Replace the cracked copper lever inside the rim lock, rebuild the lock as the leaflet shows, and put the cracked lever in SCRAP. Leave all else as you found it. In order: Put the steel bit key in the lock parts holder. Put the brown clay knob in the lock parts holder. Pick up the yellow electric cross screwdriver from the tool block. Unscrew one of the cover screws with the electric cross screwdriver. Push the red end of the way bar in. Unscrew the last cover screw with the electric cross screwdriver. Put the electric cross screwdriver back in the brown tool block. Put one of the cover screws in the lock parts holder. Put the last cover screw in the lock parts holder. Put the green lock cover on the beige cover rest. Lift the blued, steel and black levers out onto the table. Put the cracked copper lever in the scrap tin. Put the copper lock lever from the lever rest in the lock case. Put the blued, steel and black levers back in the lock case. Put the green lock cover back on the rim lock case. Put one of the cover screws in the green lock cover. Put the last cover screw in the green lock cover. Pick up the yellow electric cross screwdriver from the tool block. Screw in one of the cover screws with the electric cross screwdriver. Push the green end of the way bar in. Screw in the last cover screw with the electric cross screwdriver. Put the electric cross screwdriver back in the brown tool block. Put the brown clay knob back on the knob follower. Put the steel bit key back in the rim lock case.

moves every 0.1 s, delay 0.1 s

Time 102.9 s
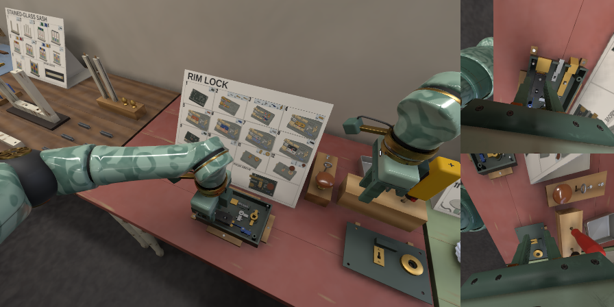C548 R571601308500600500541500591028e629535265 L490632314499600500543501590028e420569297 E500548

L500499499
hold
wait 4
L501503502
L502507503
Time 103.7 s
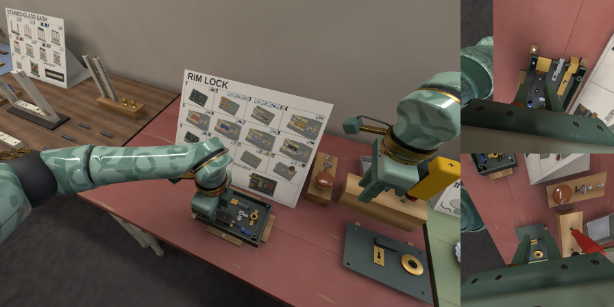C548 R571601308500600500541500591028e629535265 L490632314500600500542500591028e420569297 E500548

L502510502500501500500
L501512501
L500510501
L500506500
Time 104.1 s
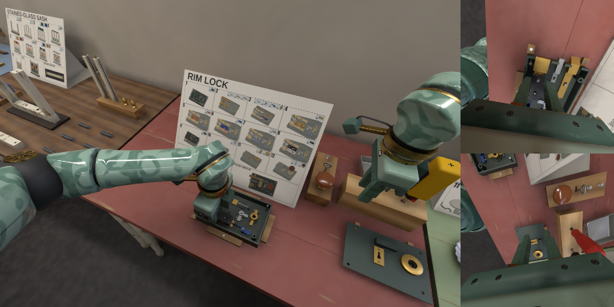C548 R571601308500600500541500591028e629535265 L491637315500600500543500590028e422572297 E500548

hold
hold
hold
L499500500501500500472
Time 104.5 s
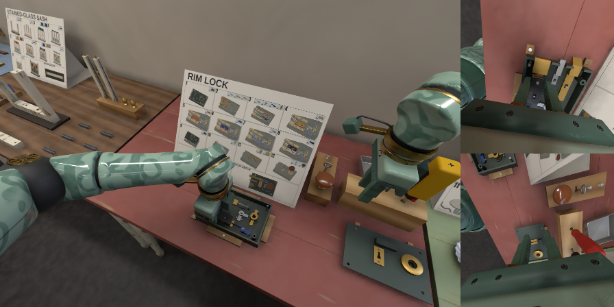C548 R571601308500600500541500591028e629535265 L491638315500600500543500590028e422572297 E500548

hold
hold
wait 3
L500498500
L500494500
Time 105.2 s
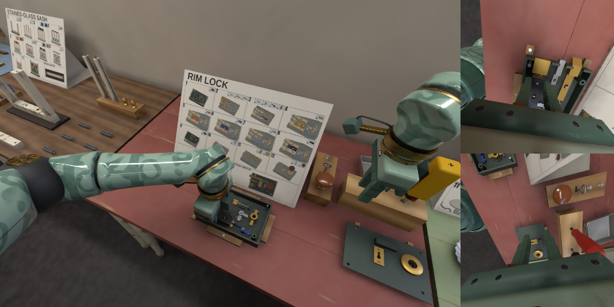C548 R571601308500600500541500591028e629535265 L491638315500600501543499590024e422572297 E500548

L500489499
L499486500
L494485502e493495500
L485486506
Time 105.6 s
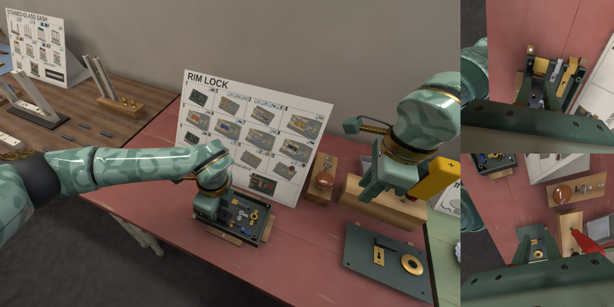C548 R571601308500600500541500591028e629535265 L490633315500600501543499590024e420570297 E500548

L471492511
L459497516
L452502519
L449506520
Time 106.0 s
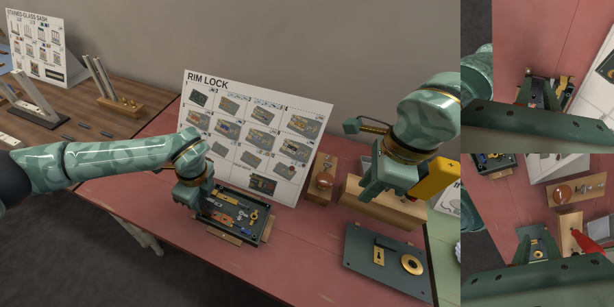C548 R571601308500600500541500591028e629535265 L475632322500600501543499590024e408566294 E500548

L450511520
L454514518
L465512513
L478507508500499500500
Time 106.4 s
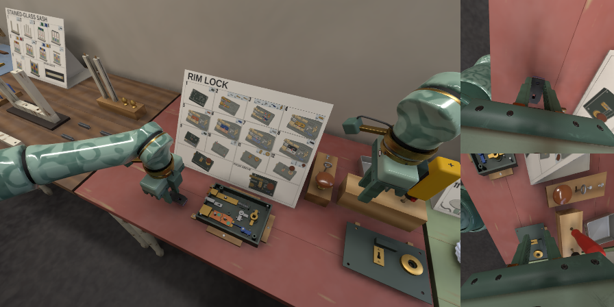C548 R571601308500600500541500591028e629535265 L456637329500600500543499590024e398566288 E500548

L490503504
hold
hold
L500499499
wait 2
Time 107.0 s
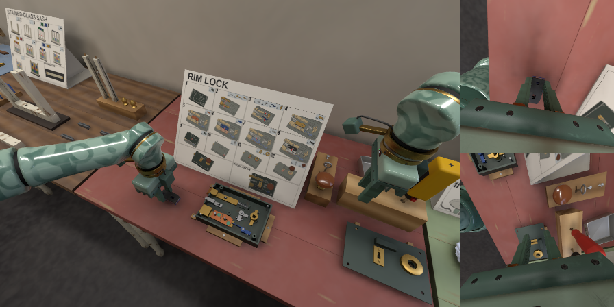C548 R571601308500600500541500591028e629535265 L453638331500600500542499591024e397566288 E500548

hold
L500500500
L500503500500499500500
L500505499500498500500
L500505499
L500504500
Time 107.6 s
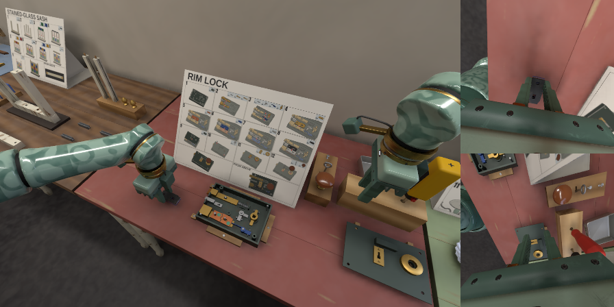C548 R571601308500600500541500591028e629535265 L453640331500600500541500591024e397567287 E500548

L500504500
L500505499
L500505499
hold
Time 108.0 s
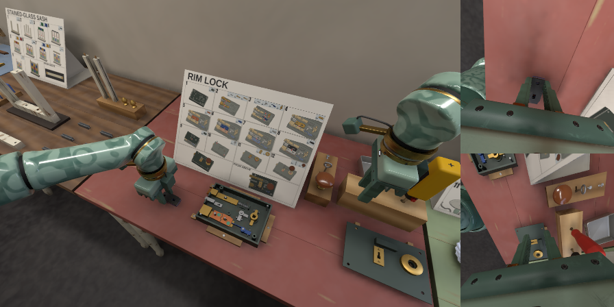C548 R571601308500600500541500591028e629535265 L453642331500600500541500591024e397568287 E500548

L500499499
hold
L500499500
hold
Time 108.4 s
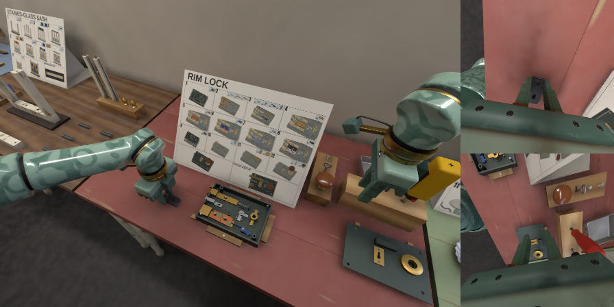C548 R571601308500600500541500591028e629535265 L453642331500600500541500591024e397568287 E500548

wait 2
L500499500500500500510
L500499499500500500509
L500500499
hold
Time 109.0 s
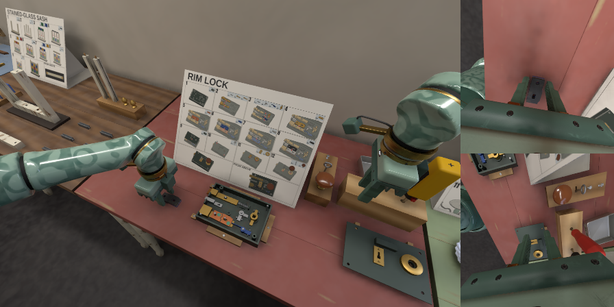C548 R571601308500600500541500591028e629535265 L453642331500600500541500591033e397568287 E500548

hold
hold
R492501500 L500494500
R482503501 L499489500
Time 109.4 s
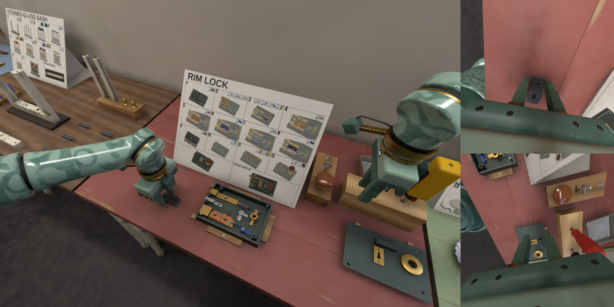C548 R570601309500600500541500591028e628535266 L453641331500600500541500591033e397567288 E500548

R469506502 L495482502
R458509503 L489476505500499500495
R450512503500500500500 L479474511
R448514503 L469477515500499500500
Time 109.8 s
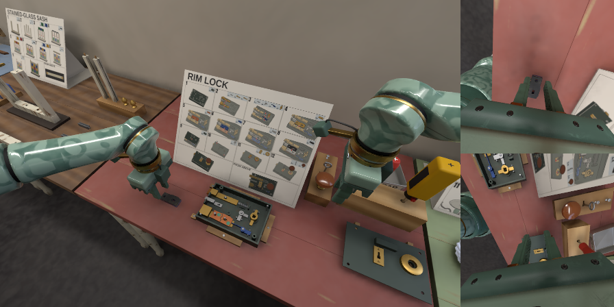C548 R553605310500600500541500591028e618537279 L448632333500600501540499592028e394562287 E500548

R447516503 L462480519500499500500
R447518503 L458482521500498500500
R448519504 L457485522
R449520504 L457487521500498501500
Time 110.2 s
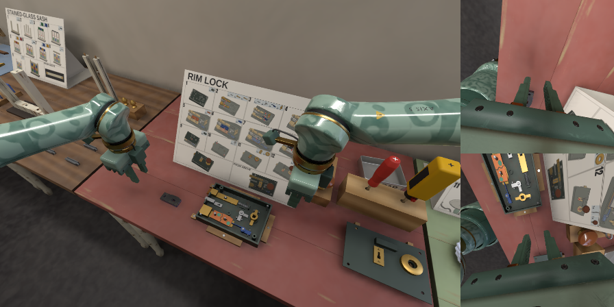C548 R531613311500600500541500591028e600543294 L431625342501600501538499592028e388556284 E500548

R450522504500501500500 L457490521
R451524503 L461492519500499500500
R450525503 L470495515500499500500
R451525503 L480497510
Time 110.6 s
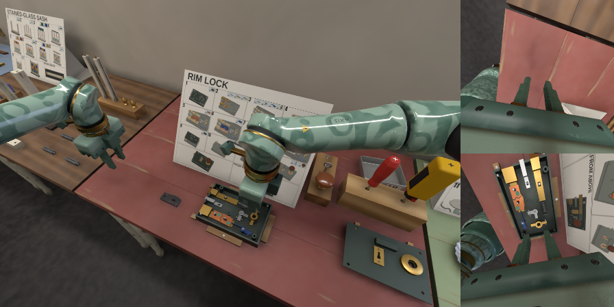C548 R510623313501600499542500591028e580551302 L415621350501600500536499593028e387553284 E500548

R454525503 L490499505
R459523503 L497499501
R470518503
R482512502
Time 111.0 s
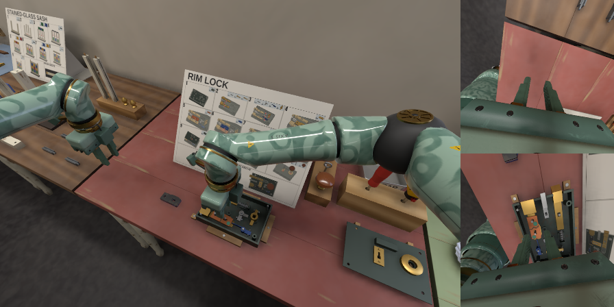C548 R493632314501600499542501591028e562558303 L413621352500600500536499593028e387553284 E500548

R492506501
hold
hold
hold
hold
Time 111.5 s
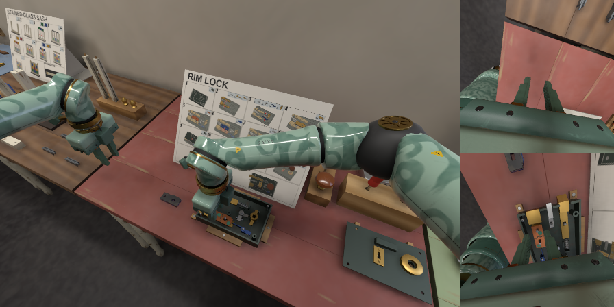C548 R490634314500600500542500591028e560559303 L413621352500600501536499593028e387553284 E500548

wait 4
R500503500500502500500
R500508500500503500500
R500512500500503500500
R500514500
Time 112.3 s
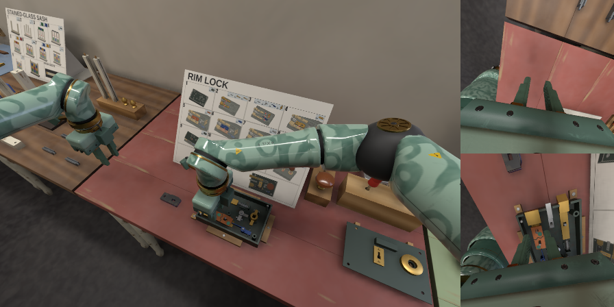C548 R490636314500600500545500590028e559561302 L413621352500600501536499593028e387553284 E500548

R500511500
R500506500501500500500
R500502499
R500501499
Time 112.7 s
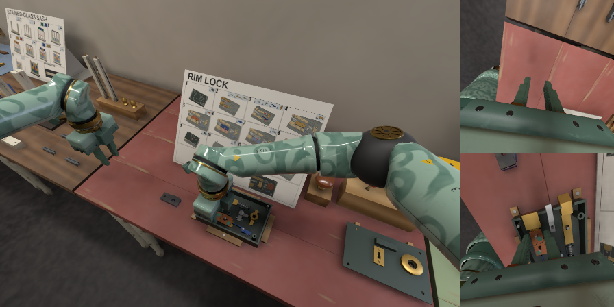C548 R490640314500600500546500589028e559563302 L413621352500600501536499593028e387553284 E500548

hold
hold
hold
R500499499500500500472
hold
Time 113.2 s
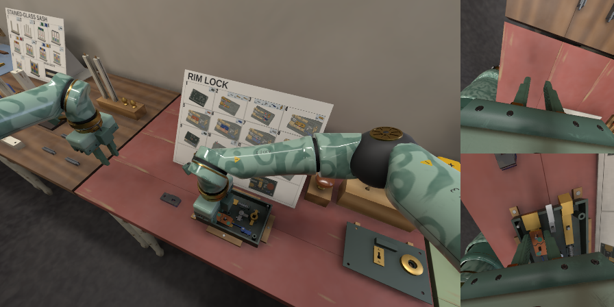C548 R490641314500600500545500589028e559563302 L413621352500600501536499593028e387553284 E500548

hold
hold
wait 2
R500497500
R500494500
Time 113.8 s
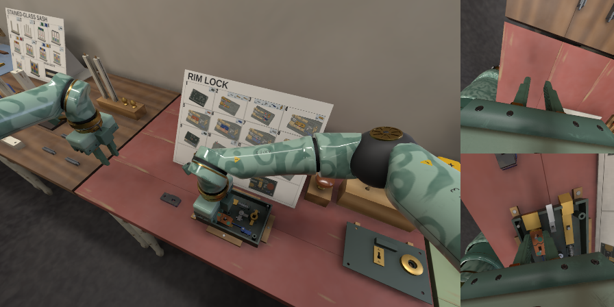C548 R490640314500600500545500589023e559563302 L413621352500600501536499593028e387553284 E500548

R500489499
R501485500
R505481501
R511479502500501500500
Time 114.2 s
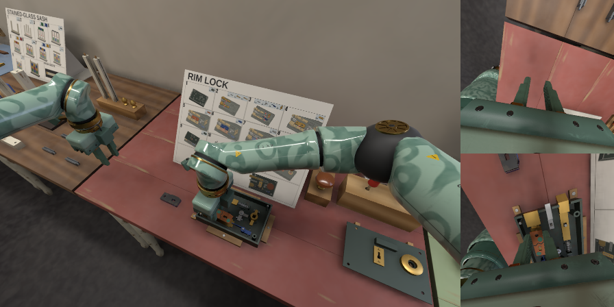C548 R491634314500600500545500589023e560559303 L413621352500600501536499593028e387553284 E500548

R521477506500503500500
R532475509499504500500
R540473511499505500500
R543472512500505500500
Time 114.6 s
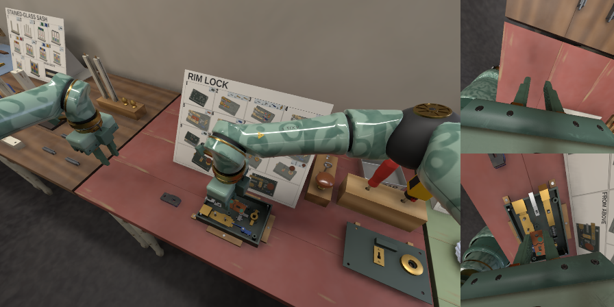C548 R501625317500600500549500587023e569554303 L413621352500600501536499593028e387553284 E500548

R544472512500506500500
R545472513499506499500
R545472513499505499500
R545471513500505500500
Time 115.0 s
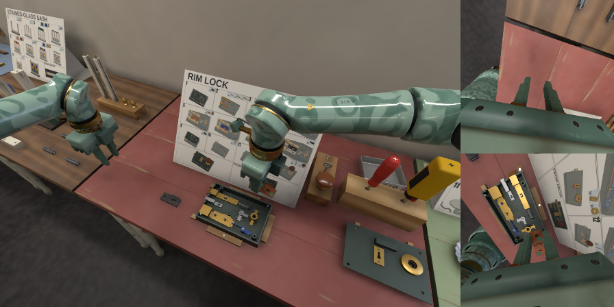C548 R522612324500600500557500582023e590543299 L413621352500600501536499593028e387553284 E500548

R545471513500506500500
R545472513500506500500
R545472513500506499500
R545473513500505499500
